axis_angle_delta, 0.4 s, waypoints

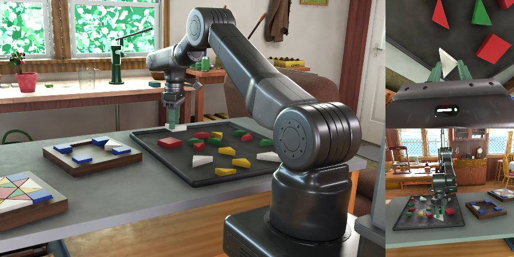R 798 -75 912, 0 0 -100, -73 69 0, 40. Base. Camera -445 547 1278, 84 -47 -26, -48 -87 2

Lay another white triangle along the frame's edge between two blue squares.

position: -1.0 6.0 3.3; rotation: 0.00 0.01 1.00 14.4; gripper: 3.5
